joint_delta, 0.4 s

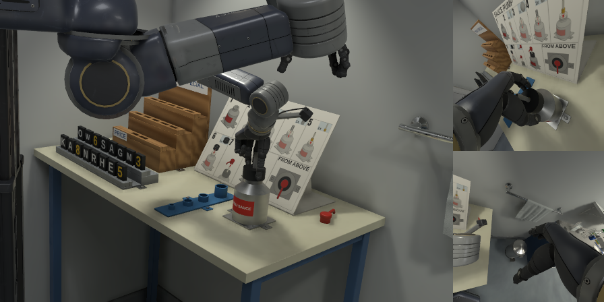R joints 2 111 -73 79 71 -102 73, 491 63 436, 0 0 -100, 100 0 0, 96, tips 15 -12 123, 21 106 124, 4 106 125, -13 107 122, -28 104 102. L joints 44 79 -101 94 53 -108 137, 471 300 139, 0 1 -100, -5 -100 -1, 67, tips 15 -6 125, 24 -88 125, 7 -88 126, -10 -40 66, -22 -39 59. Torso joints 629. Base. Camera 68 -1006 589, 23 93 -29, 97 -21 8

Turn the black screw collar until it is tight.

L500500500500500500500485t500492500i500509500m500509500r500500500l501500500 B500500500
